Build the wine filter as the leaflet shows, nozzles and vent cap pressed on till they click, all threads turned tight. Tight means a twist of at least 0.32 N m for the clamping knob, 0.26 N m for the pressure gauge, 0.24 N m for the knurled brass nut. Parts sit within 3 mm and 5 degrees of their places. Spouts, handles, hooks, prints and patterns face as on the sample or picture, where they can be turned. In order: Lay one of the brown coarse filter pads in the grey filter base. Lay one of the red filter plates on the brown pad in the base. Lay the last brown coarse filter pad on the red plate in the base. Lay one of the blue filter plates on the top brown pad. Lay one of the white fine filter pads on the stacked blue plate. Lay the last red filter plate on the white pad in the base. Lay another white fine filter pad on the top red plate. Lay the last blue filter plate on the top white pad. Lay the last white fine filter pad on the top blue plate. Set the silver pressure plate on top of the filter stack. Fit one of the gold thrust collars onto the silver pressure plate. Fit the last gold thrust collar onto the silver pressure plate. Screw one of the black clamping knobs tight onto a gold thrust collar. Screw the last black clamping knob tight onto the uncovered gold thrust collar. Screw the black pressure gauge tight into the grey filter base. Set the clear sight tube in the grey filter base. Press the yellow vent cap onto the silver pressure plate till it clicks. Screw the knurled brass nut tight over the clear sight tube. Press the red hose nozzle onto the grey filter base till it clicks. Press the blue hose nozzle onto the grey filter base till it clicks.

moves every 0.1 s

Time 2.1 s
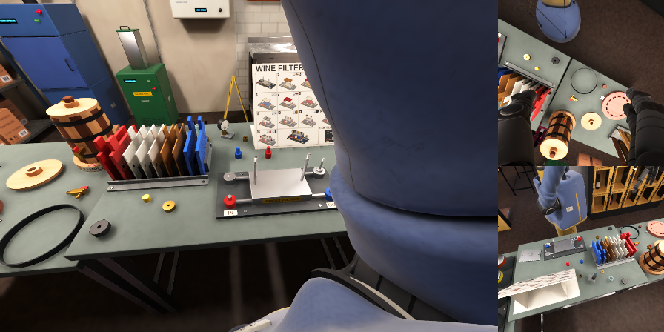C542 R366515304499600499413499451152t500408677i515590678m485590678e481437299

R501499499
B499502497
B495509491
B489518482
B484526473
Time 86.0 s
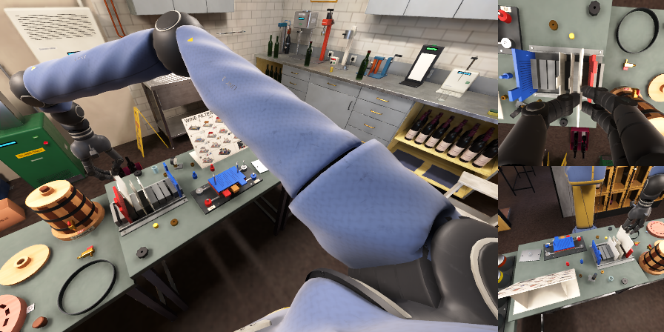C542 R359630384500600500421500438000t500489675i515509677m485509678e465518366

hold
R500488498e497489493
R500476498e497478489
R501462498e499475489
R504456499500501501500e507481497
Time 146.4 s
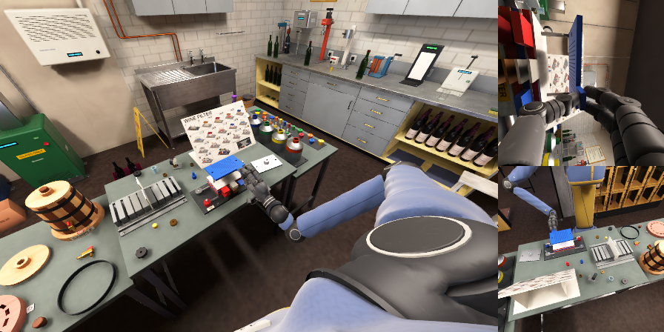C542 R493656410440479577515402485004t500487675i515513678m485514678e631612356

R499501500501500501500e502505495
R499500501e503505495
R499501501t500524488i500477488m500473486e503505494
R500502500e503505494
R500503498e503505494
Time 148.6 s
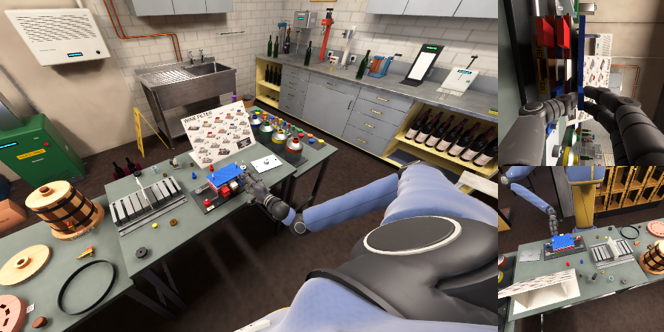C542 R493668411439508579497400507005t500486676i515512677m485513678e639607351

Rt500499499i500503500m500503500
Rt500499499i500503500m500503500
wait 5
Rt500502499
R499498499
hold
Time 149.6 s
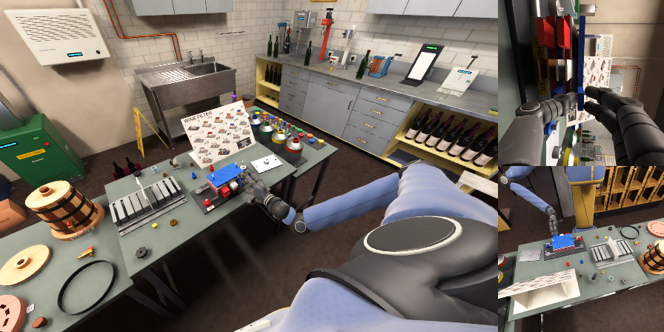C542 R493668411439508579496400507010t500484675i515515677m485516678e639607351

R499498498
Rt500501500
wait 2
R502498495
R505498491
R507498490t500502500
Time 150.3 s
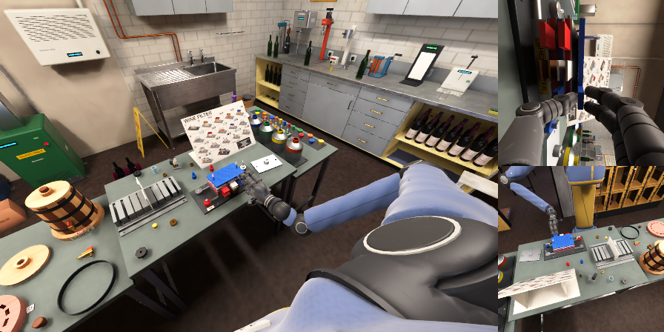C542 R494668409439508578496400508010t500483675i515515677m485516678e640606351

R508498489
R510497486
R510493483e509491496
R501480486500498498500t500499500i500501500m500502500e509482500
R488469492500495494500t500497501i500502501m500500501
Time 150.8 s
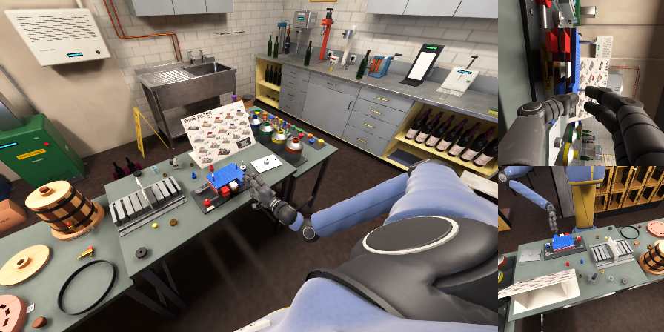C542 R498664403438509578495400508009t500485675i515516677m485517678e644602349

R474471495499492490500i500501501m500500501
R464479496499489487500m500499500
R459484497499488485500
R458486496498487485500
R459488496498487485500
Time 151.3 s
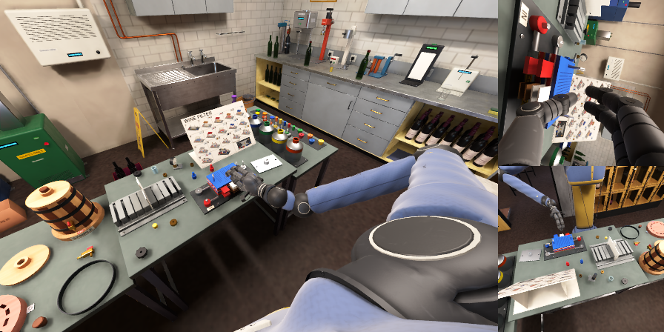C542 R479653401429527565470405506012t500482676i515517678m485516678e643592355

R459488496498487485500
R458489496498487485500e480481525
R459489497498487485500
R458489497497487484500
R459489497497487484500
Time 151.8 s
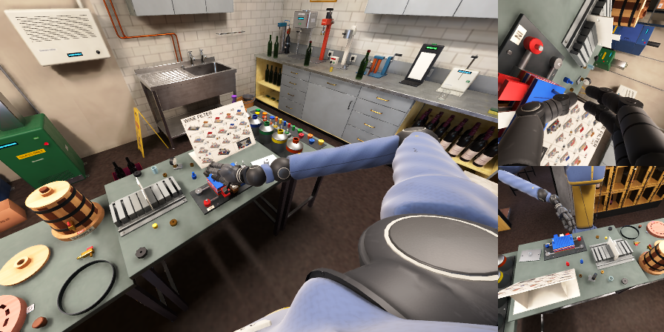C542 R456649399426548547445417499012t500482676i515517678m485516678e629585369

R459488497498487484500
R459488497498488484500e444482537
R458488497498488484500e439478537
R458489497498488484500e435476534
R458489497498488484500e433476530
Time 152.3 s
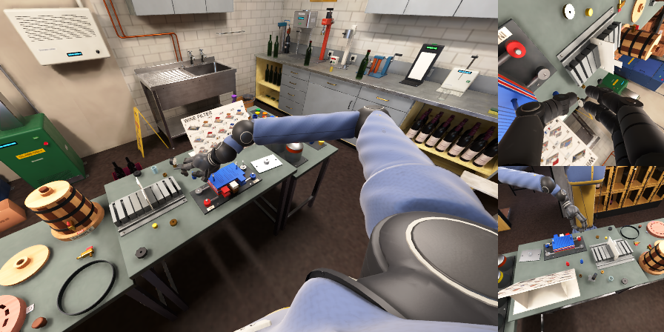C542 R433643398434569528426435486012t500482676i515517678m485516678e598575388

R458489497498488484500e431474526
R458489496498489484500
R458489496499489484500
R457489497499488485500
R457489497499488485500
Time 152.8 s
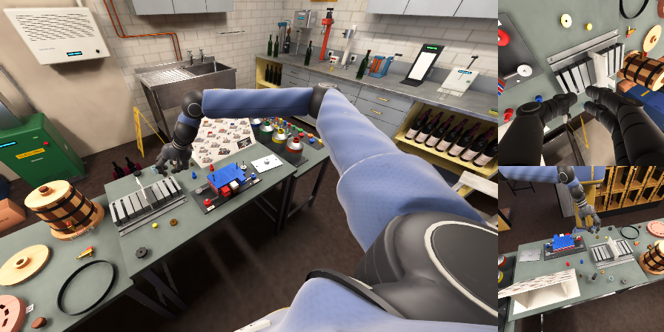C542 R411638397452587512415457470012t500482676i515517678m485516678e559561399

R458489496499489485500e422472502
R457489496499489485500e422469496
R459491496499489485500e422463490
R461493496499490486500e423461484
R462493497499490487500
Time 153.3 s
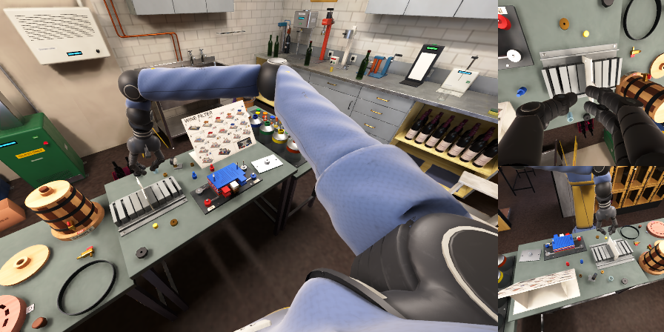C542 R389634395476597501415479452012t500482676i515517678m485516678e517542395

R464497497500490488500
R467505497500491489500e431487473
R471519496500492490500e435487470
R479527497500495493500e450490474
R491526498501498497500e473495485
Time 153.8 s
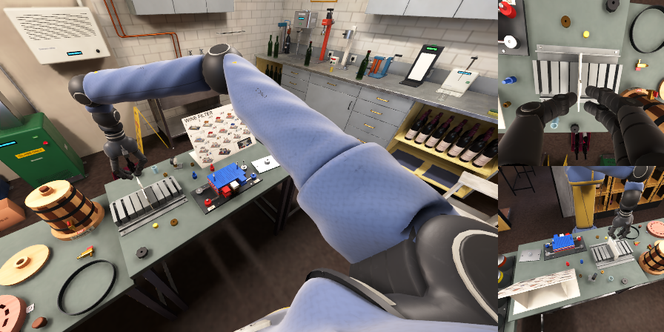C542 R373641394496600496421494439012t500482676i515517678m485516678e483533381

R500519499e491500495
Re497503499
R501500499
hold
R499500498500500500500
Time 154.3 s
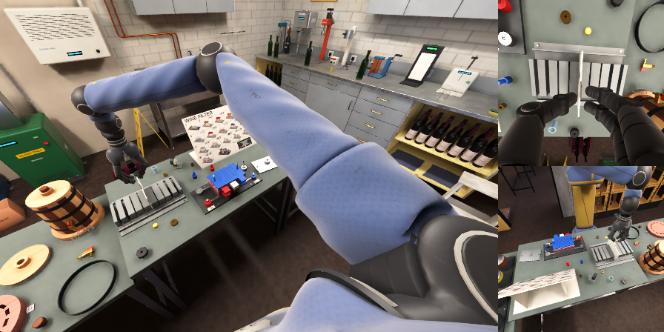C542 R373646394496600497421495439012t500482676i515517678m485516678e481533380

R499499498
hold
hold
hold
hold
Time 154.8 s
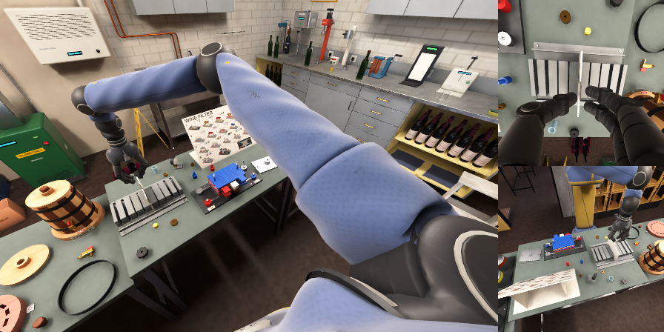C542 R373647394496600497421495439012t500482676i515517678m485516678e481533381

R500506498
R500514498
R499515498
R499511499
R500509498
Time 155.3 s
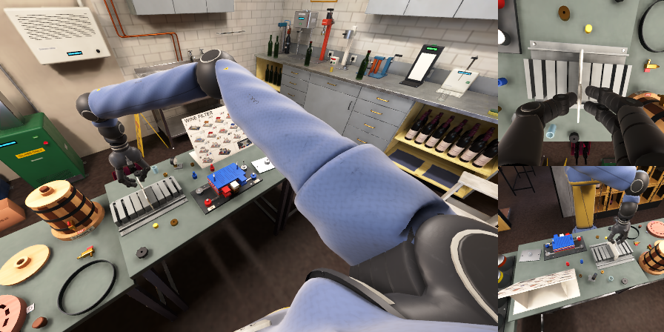C542 R373653394496600497421495439012t500482676i515517678m485516678e480537381

R500508498
R500504498
hold
R500499498t500503501i500496500m500496500
Rt500504501i500495500m500495500
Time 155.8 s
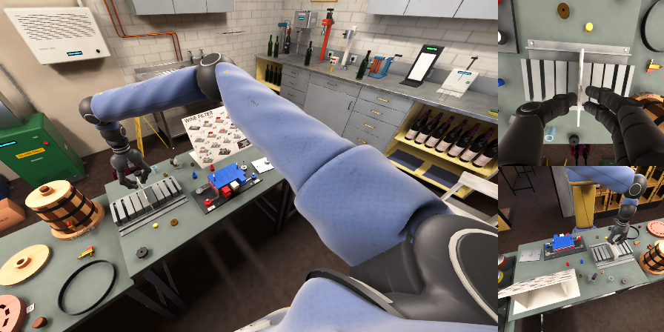C542 R373655394496600497421495439011t500483676i515516678m485516678e480539381

Rt500504500i500495500m500495500
Rt500506500i500495500m500495500
Rt500506500i500495500m500495500
Rt500501500i500499500m500499500
Rt500510495i500491496m500491496
